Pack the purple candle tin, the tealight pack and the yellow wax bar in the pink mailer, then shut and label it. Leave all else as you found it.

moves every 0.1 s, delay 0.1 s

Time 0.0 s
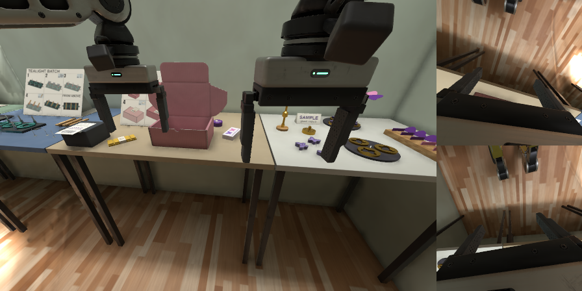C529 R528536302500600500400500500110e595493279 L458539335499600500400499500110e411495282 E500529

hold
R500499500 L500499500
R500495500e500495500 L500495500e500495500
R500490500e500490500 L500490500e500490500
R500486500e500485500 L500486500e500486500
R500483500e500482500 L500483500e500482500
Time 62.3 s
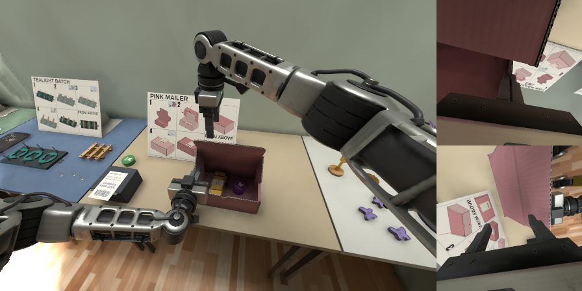C541 R499576354500600501482501402079e549534304 L485611345515517597401502514002e409579285 E505541

R498506488499501500500
R498508486
R497510486
R497513486e510507500
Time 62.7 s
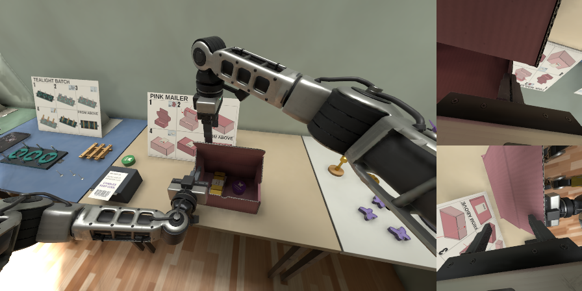C541 R498578350500600500481500402078e552536304 L485611345515517597401502514002e409579285 E505541

R497515487
R498516489
R498517490499499500503
R498517490500499500503
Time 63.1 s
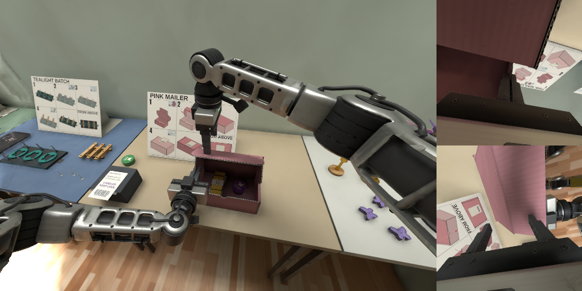C541 R497584344500600500481500402078e556541304 L485611345515516598401502514002e409580284 E505541

R498518491
R499519494
R499519498499500500491
R500520503
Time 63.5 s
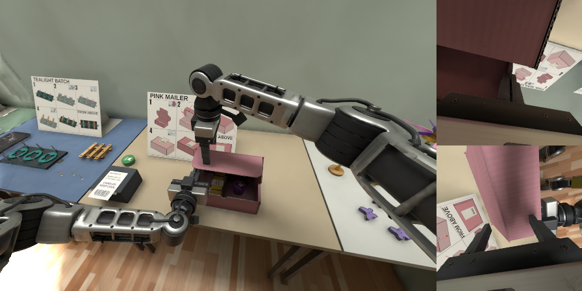C541 R496591341500600500482500402071e557545304 L485611345514516598401502514002e409579285 E505541

R501519506500500500490 L501500501
R501516506
R501512506501500499491
R501508505
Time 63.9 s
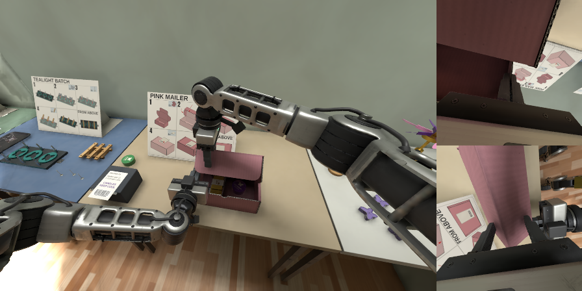C541 R497597343500600499482499402061e556547303 L485611345514517598401502514002e409579285 E505541

R501507502500500500492
hold
R500507499
hold
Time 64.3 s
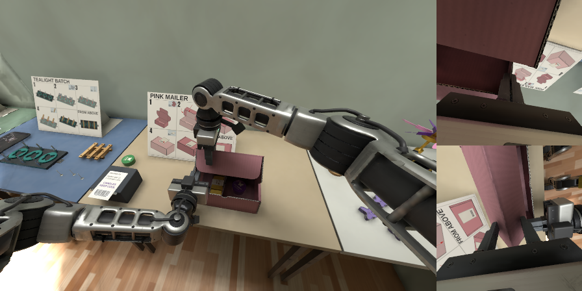C541 R497598345500600501482501402046e556547303 L485611345514517598401502514002e409580285 E505541

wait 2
L500499501499500500510
L500499501499500500506
L500500501499500501511
hold
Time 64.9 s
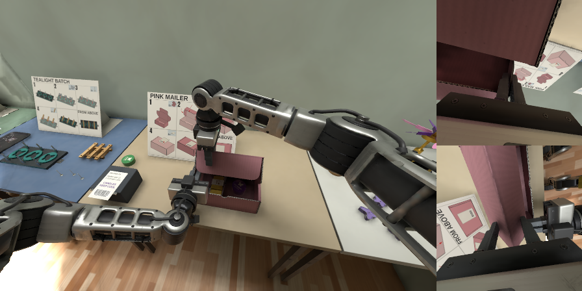C541 R497598344500600501482501402046e556548303 L485611345514517598401502514006e409579285 E505541

L500501500
hold
hold
hold
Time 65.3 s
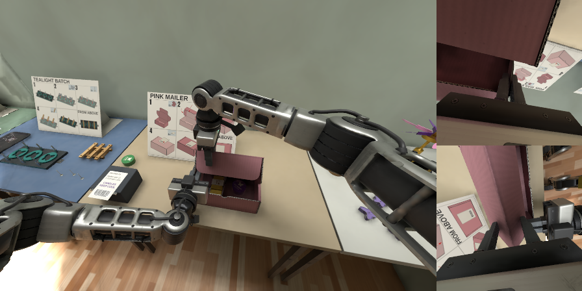C541 R497599344500600501482501402046e556548303 L485611345514517597401501514011e409579285 E505541

R500504501499500500500
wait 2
L500500499
L498499492
L496497481
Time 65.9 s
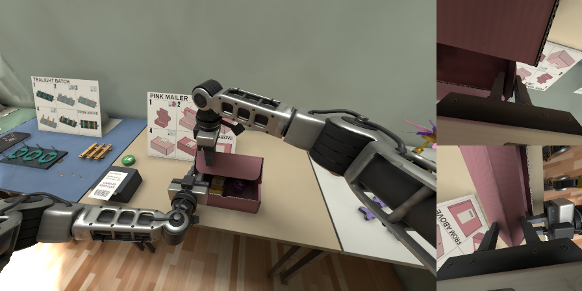C541 R497599344500600500482500402046e556548303 L485611343514517597401501514022e408580284 E505541

L490497475500500502500
L481498474501501508500e482493489
L469500478502503514503e474484487
L457504482502504521500e466476483
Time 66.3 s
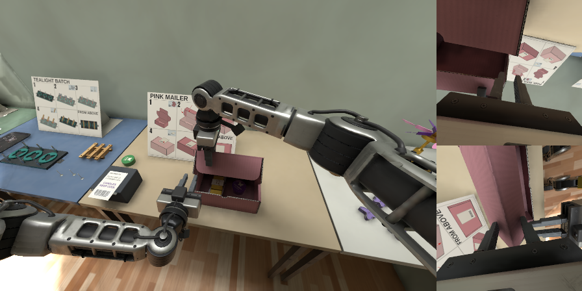C541 R497599344500600500482500402046e556548303 L476610332514518597402489516025e400577279 E505541

L449506484502504525503e464471479
R500505500500500500500 L447507485503505527500
R500508498503500499500 L447508485503505528500
R500512495506500499500 L447508484503505528500
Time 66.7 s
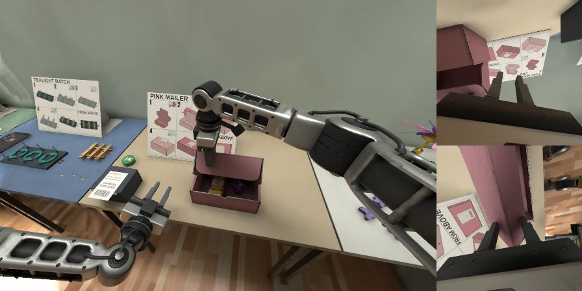C541 R497599344500600501482502402046e556548303 L456613326514519597413455521028e388567271 E505541

R499515493509500498500 L447507484504506527504
R499517492511500497500 L447506486504506527500
R499518492513500497500 L447506487503506527500
R500517492513500497500 L446505488502507527500
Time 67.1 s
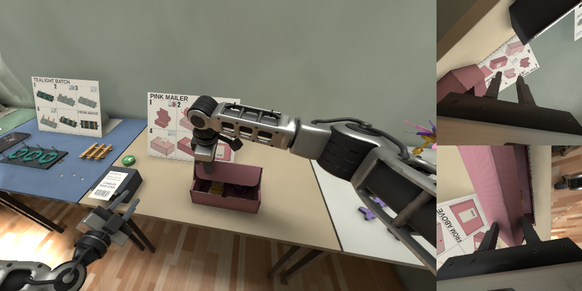C541 R496605340504598520482521404046e561551303 L429616318515520597446419525032e376549255 E505541

R500517493513500497500 L448504489502507526503
R500517493514500497500e502504499 L451504491502506526500
R500517494514500497500 L458504493502506524500
R500516495514500497500 L466505495501505521500
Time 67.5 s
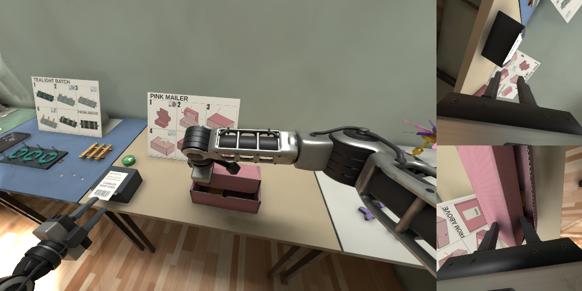C541 R495611337507592539484539410046e562553302 L410617314516523596480406526035e373540247 E505541

R500515496510500498503 L476504497501504517500
R500512496 L485502499501503512500
R500507496495499501500 L492501500500501506500
R500503496486500502500 L497501500500500502500
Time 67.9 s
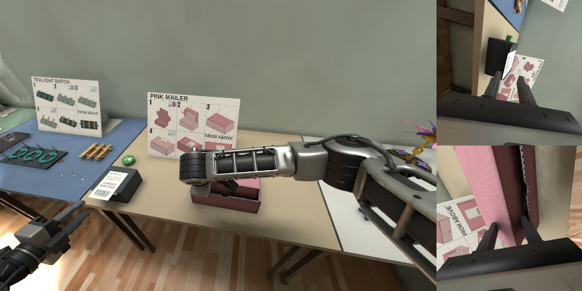C541 R495616335509587549484550415050e561556301 L400618313516525595504403525035e373537244 E505541

R500501496480500503507
R499502494479500504500
R499503493480500504510
R498503492481500503500
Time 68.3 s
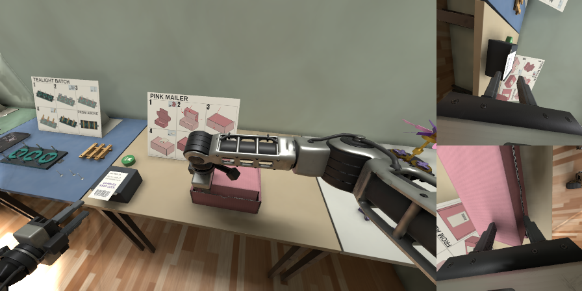C541 R495616333504597523483524404068e562556301 L400619313516525595505403525035e373537243 E505541

R498503492483500503507
R498506492485500503500
R499508493488500502505
R499508494491500501500
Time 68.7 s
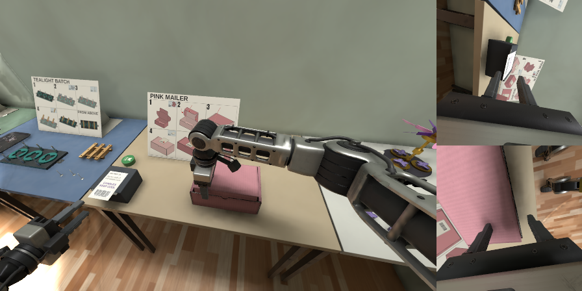C541 R494618329500600497482497402080e559559300 L400619313516525595504403525035e373537243 E505541

R499509496493500501500
R500510497
R500510498498500501500
R500508499
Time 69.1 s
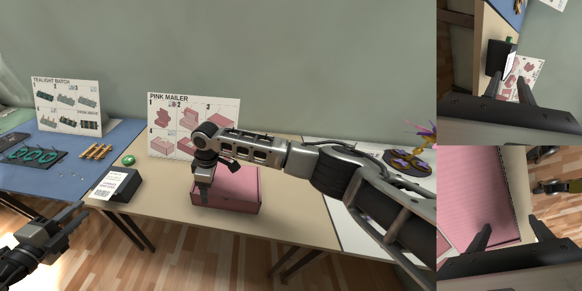C541 R494621328499600492482492402080e558561300 L400619313516525595504403525035e373537244 E505541

R500509499498500500500
hold
hold
R500504499 L501502504
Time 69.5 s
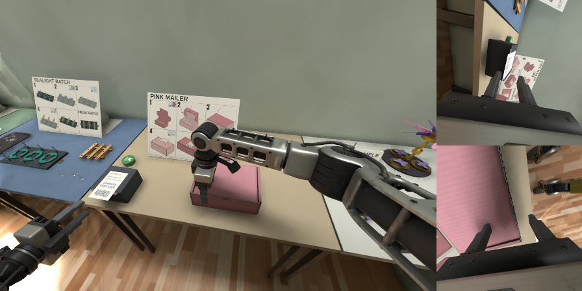C541 R494621329499600492482492402080e558561300 L400619313516525595504403525035e373537244 E505541

R500499499 L502503509
R501489499 L502505516499500500500
R503479500499499500493 L503507520
R511477504e511486504 L503507520
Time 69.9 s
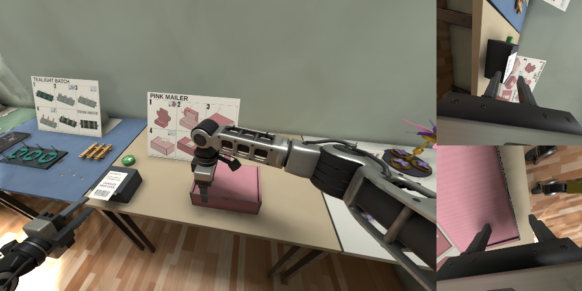C541 R494618328499600491482490402080e559560300 L401620318516526595504403526035e373538245 E505541

R518481506501500500491 L503506519500500500492
R526485509502500500500 L503504516
R530487510502500500490 L503503513500500500471
R531489511502500499500 L501502507
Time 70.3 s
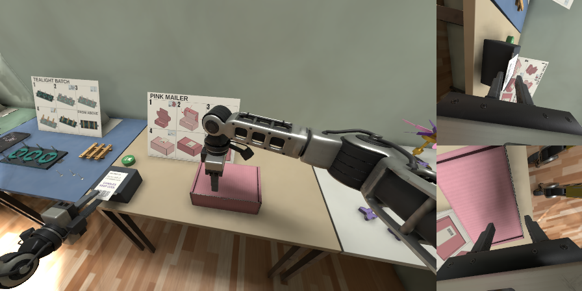C541 R503610331499600493483493402054e566555301 L402623326516526595504403526012e374543249 E505541

R531490510502500499491
R531489511502499499500
R531489511503499499490
R531490511 L500500501
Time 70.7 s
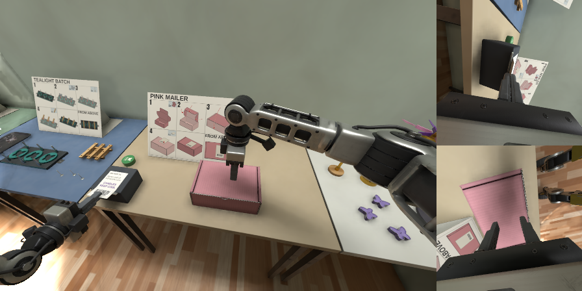C541 R517604336500600497484497401035e577553300 L402623327516525595504403525000e374543250 E505541

R530490511502500500491 L500497500
R527490510502500500500e519490495 L500491498
R523491507502500499500 L500485496
R516494505 L499481493
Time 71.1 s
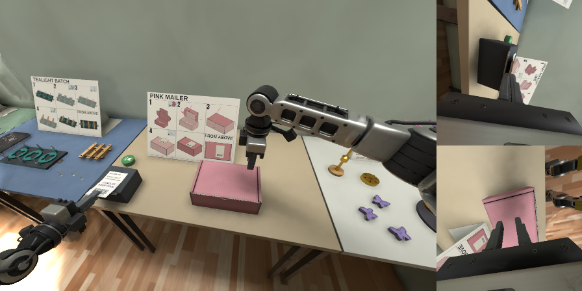C541 R530600340500600500484500401026e587549297 L403620326516526595504403526000e374541248 E505541

R509497503501500500500 L498478491
R504499502 L498476490e498481478
L499476490e500483477
L499481492
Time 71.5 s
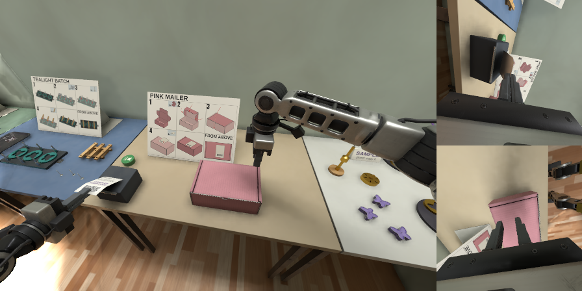C541 R534598341500600501484501401026e590548296 L402608321516526595505403526000e373531238 E505541

L499488495
R500501500 L500495498
hold
L500500500
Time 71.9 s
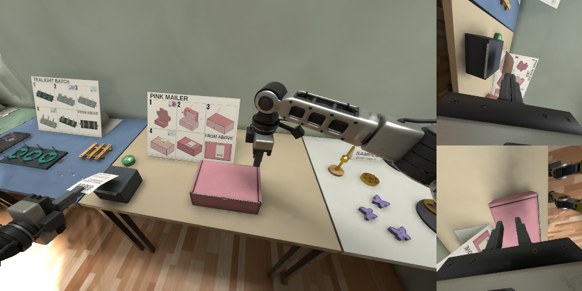C541 R534599341501600501484501401026e590548296 L402605320516526595505404526000e373529235 E505541

hold
hold
hold
R500500499
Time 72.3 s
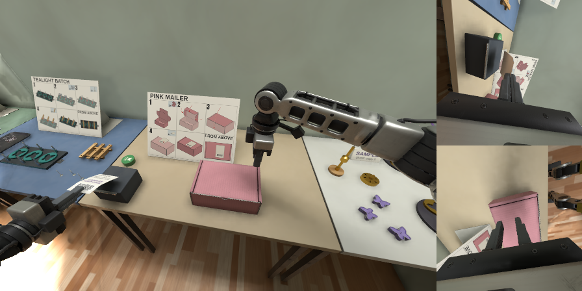C541 R534599341501600501484501401026e590548296 L402605320516526595504403526000e373529235 E505541

hold
hold
hold
L507500502
L515501504
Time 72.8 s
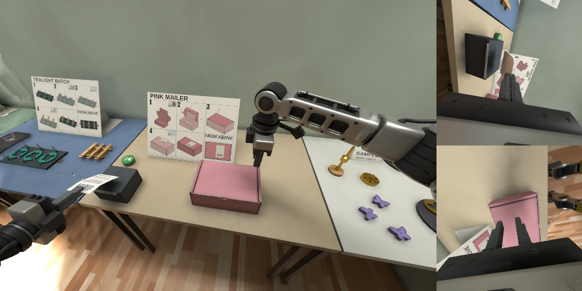C541 R534599341501600501484501401026e590548296 L402605320516526595504403526000e373529235 E505541

L527501508
L537501512500501500500
L543501514
L545501516500501499500
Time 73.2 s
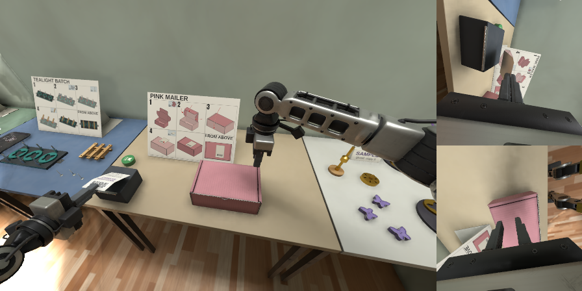C541 R534599341501600501484501401026e590548296 L413606323517526595505403526000e373533240 E505541

L546501516
L546501515
L546500514500501500500
L547499512
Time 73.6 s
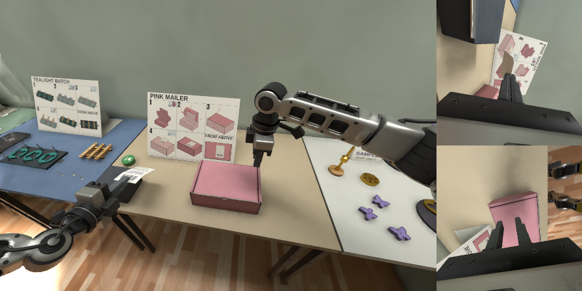C541 R534599341501600501484501401026e590548296 L436606331518526595504403526000e376547257 E505541

L547499509501500500500e518527537
L547499506e522526538
L547498504501500500500e526526536
L547497501
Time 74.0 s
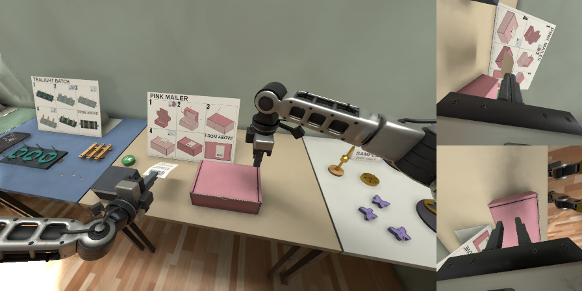C541 R534599341501600501484501401026e590548296 L454606334518525595504403525000e383556269 E505541

L547498499501499500500
L548499497
L548498496500499500500e542526526
L547499496e544523523
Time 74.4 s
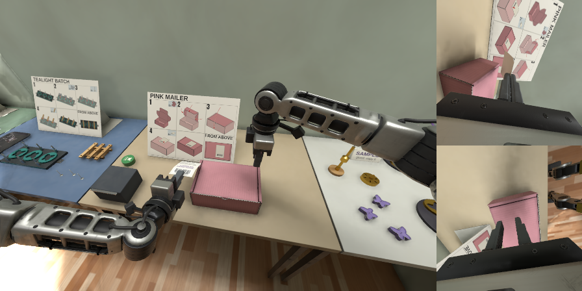C541 R534599341501600501484501401026e590548296 L478605334517524596504403524000e402572286 E505541

L547500497500499500500e546522519
L547500498499499500500e547520516
L547500499e546516512
R498502501 L544502501499500500500e543513508
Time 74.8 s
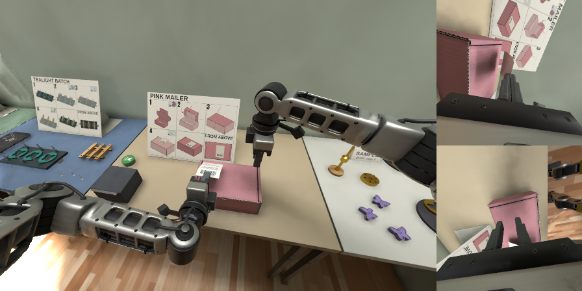C541 R534599341501600501484501401026e590548296 L497604333516525596504403524000e418579292 E505541

R491509502 L536505501e535509505
R484516503 L526508501499500500500
R479521505501500500500 L514511500
R477524505 L506513499
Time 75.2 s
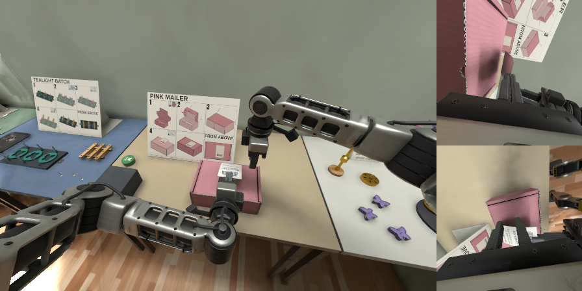C541 R529604342501600501484501401026e584551298 L514607333515526595504403526000e435584294 E505541

R477524505501500500500 L501514498
R478523505 L500514496
R483521505501500500500 L499515495
R488519503 L499514495
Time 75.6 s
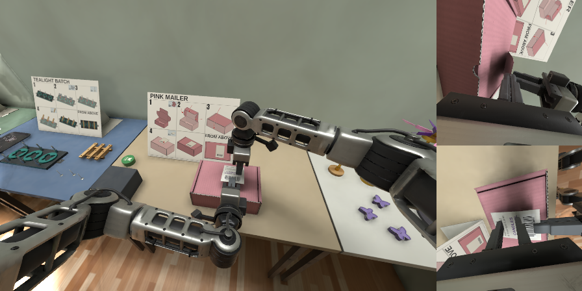C541 R519614344501600502484502401026e575556299 L515613332515526595504403526000e436587291 E505541

R494516502 L499513495
R499513501 L500510496500500500510
R500510500 L500505498500500500508
R500508500 L500500499
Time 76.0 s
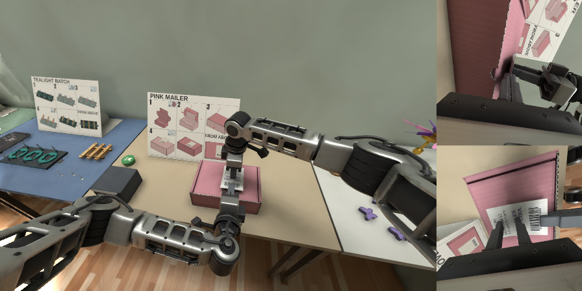C541 R517620345500600503484503401026e573558299 L514618330515526595504403526009e436588290 E505541

L499498500500500500504
L500497500
hold
hold
